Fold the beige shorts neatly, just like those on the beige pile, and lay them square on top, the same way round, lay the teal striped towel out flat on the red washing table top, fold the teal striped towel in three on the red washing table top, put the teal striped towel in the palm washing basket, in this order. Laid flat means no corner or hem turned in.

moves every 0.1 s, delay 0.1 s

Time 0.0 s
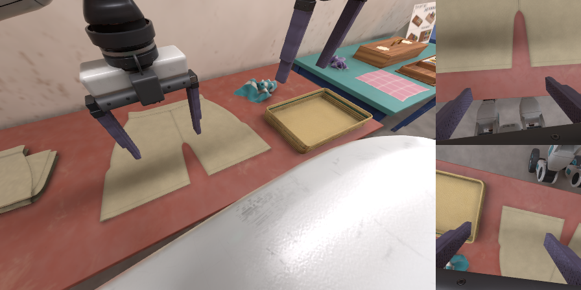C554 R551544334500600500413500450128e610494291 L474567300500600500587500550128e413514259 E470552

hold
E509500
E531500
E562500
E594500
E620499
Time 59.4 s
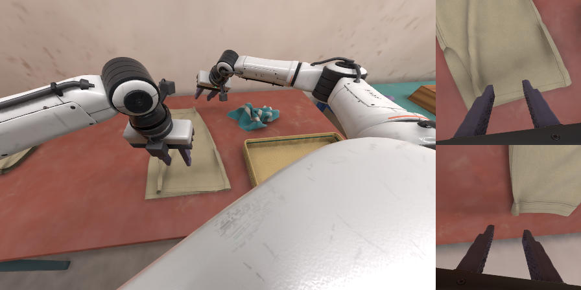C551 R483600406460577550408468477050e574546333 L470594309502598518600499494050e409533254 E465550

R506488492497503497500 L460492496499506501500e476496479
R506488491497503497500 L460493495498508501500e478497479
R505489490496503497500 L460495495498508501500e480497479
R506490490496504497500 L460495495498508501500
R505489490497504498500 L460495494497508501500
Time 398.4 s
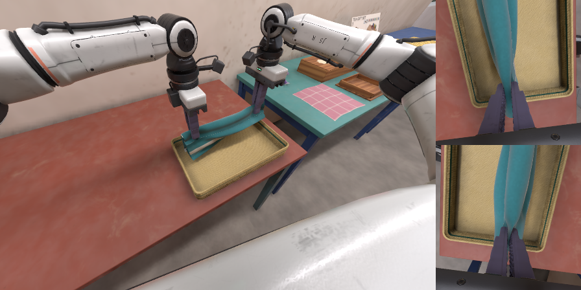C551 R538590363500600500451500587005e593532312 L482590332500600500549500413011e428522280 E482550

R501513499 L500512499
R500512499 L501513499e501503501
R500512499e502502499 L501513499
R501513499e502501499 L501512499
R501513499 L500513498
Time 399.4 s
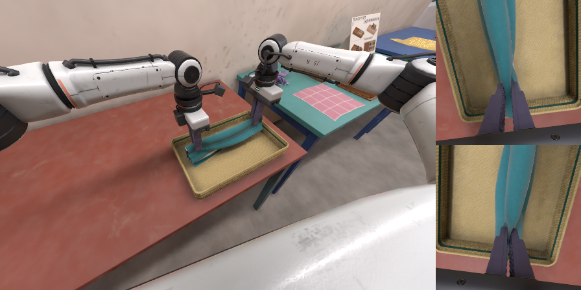C551 R539604361500600500451500587005e596537311 L483604330500600500549500413011e427528281 E482550

R503511494 L503511494
R504511494 L503510494
R504510493 L504510493
R504509492499500500500 L505510492
R504507494 L504507494
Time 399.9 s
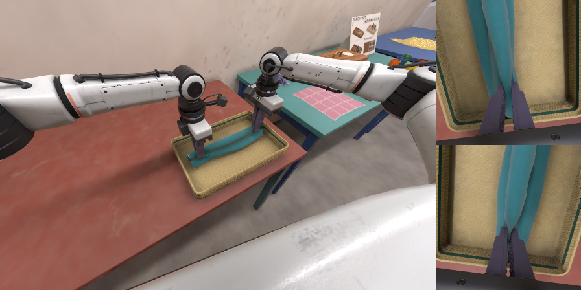C551 R541610357500600500451499587005e599540309 L485610326500600500549500413011e426531281 E482550

R502505496 L503504496
R501502497 L501502497
hold
L500500500
hold
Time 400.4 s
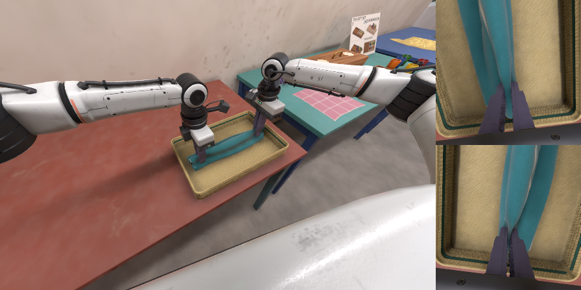C551 R542613355500600500451500587005e600540309 L486613324500600500549500413011e426532281 E482550

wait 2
R501500499 L501499499
R502499498 L502499498
R503498496 L503498496500500501500
R503498495 L503498494
R503499494 L503498494
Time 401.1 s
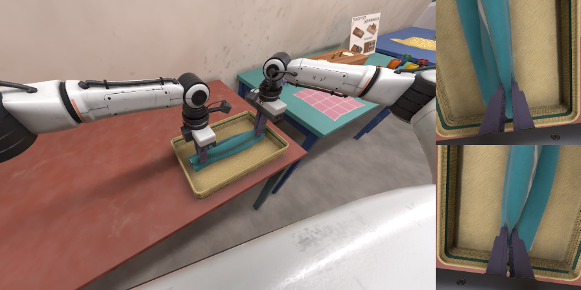C551 R543612354500600500451500587005e602540308 L487612323499600500549500413011e427531281 E482550

R503499494 L503499495e501496500
R503501496 L503501496
R501503498 L502503497
R500505500 L500505500
R499506502 L498506502
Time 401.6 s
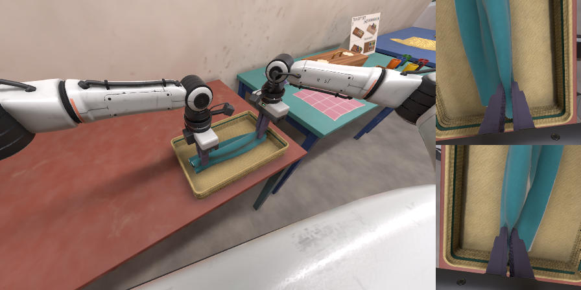C551 R544612352500600500451500587005e604540306 L489612321499600500549500413011e427530281 E482550

R498506503 L498507502
R498506503501499500500 L498507503
R499506503 L498506503
R498506503 L498505503
R498506504 L498506504
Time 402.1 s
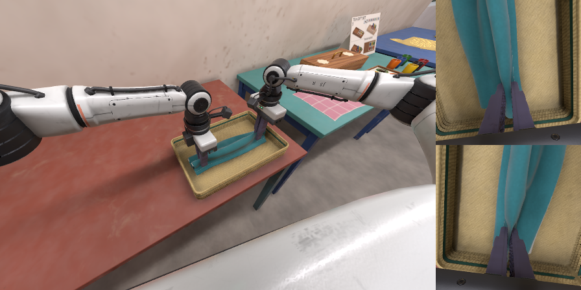C551 R543616353500600500450500587005e602542307 L488616322499600500549500413011e427533281 E482550

R498506504 L498506504
R498505503 L499504503
R499503502 L499503503
hold
hold
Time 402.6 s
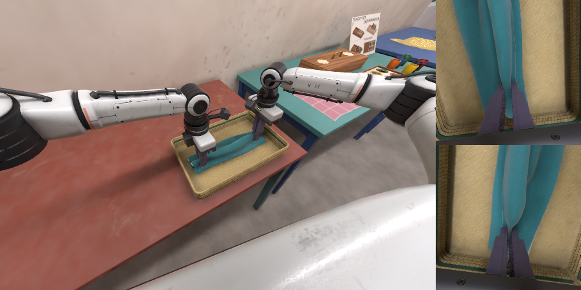C551 R542618355500600500450500587005e601543308 L487618324499600500549500413011e428534282 E482550

hold
R500501500
L500501500
R500502500
L500501500
L500501500
R500501501 L500502500
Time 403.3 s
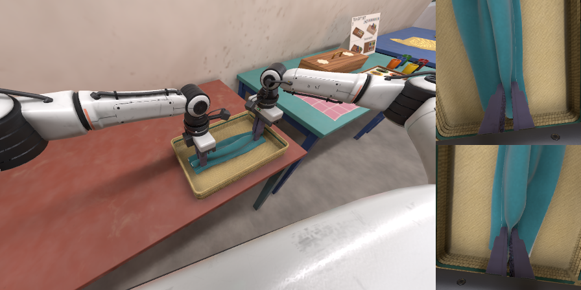C551 R542619355500600500450500587005e601543308 L487619324499600500549500413011e428535282 E482550

R500502501
hold
R500501500 L500501500
R500501500
R500502500 L500502500
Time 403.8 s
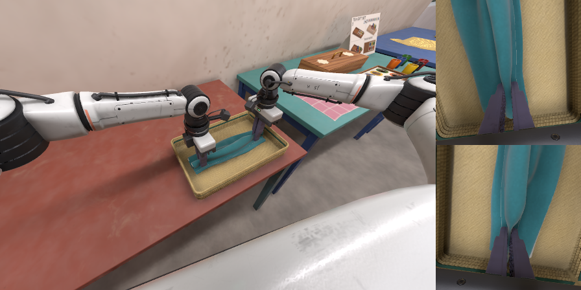C551 R542619355500600500450500587005e601543308 L487620324499600500549500413011e428535282 E482550

hold
R500502500
L500501500
L500502500
L500502500
R500502500 L500502500
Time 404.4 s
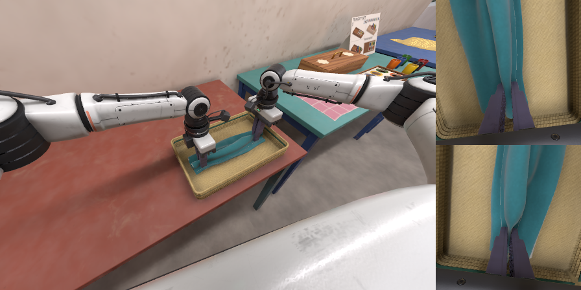C551 R542620355499600500450499587005e601543308 L487620324499600500549500413011e428536282 E482550

hold
R501502500
hold
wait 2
R501502500500501499525 L500500500500500500519
hold
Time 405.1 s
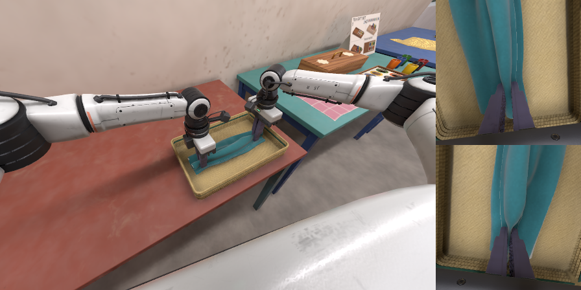C551 R542620355499600501450499587005e601543308 L487621324499600500549500413011e428536282 E482550

hold
hold
hold
hold
hold
R500501500 L500502500
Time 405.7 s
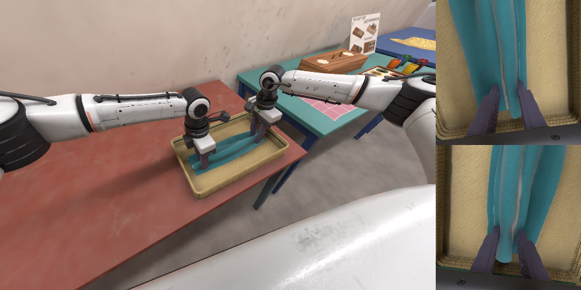C551 R542620355500600501451500587030e600543308 L487621324499600500549500413030e428536282 E482550

hold
R500501500
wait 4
R500500500500500500520 L500501500500500500520
R500501500
R500502500
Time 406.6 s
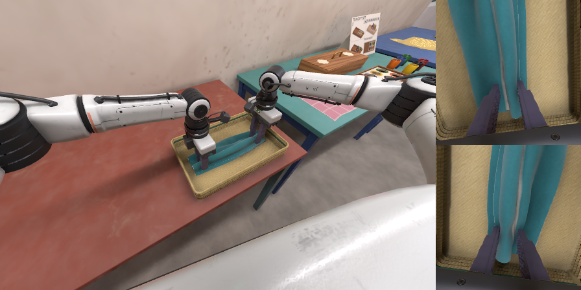C551 R542621355500600501451500587030e600544308 L487621324499600500549500413030e428536282 E482550

R500503500 L500501500
R500503500 L500502501
R500503500
R500503500
hold
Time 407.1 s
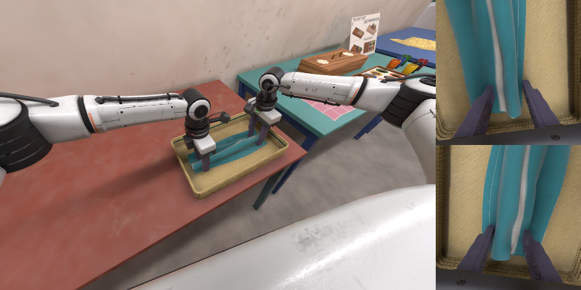C551 R542622355500600501451499587050e600544309 L487622324499600500549500413050e428536282 E482550

hold
L500502500
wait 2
L500497500500501500500
L500495500
L500496501501501499500
hold
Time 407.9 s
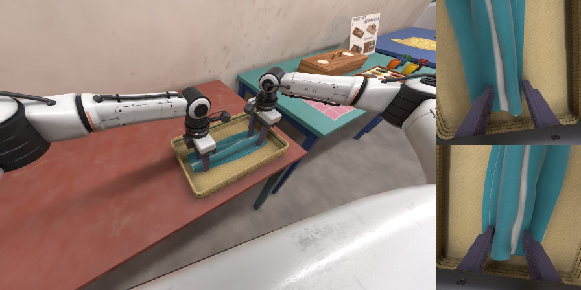C551 R542622355500600501451499587050e600544308 L487620324499600501549501413050e428536282 E482550

L499500500500500500500
hold
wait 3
L499500503500500500482
L498500505
L498500506499500500500
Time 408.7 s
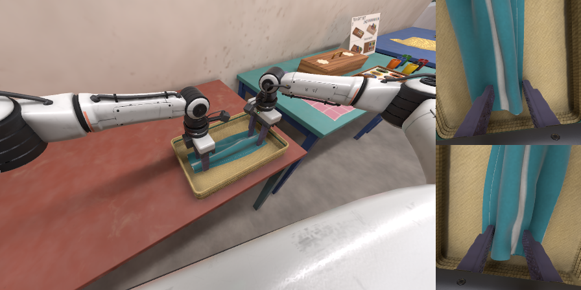C551 R542622355500600501451499587050e600544308 L487620324500600501548501412050e427535282 E482550

L498500505
L499500503
hold
hold
L500502501501500500500
L501504500
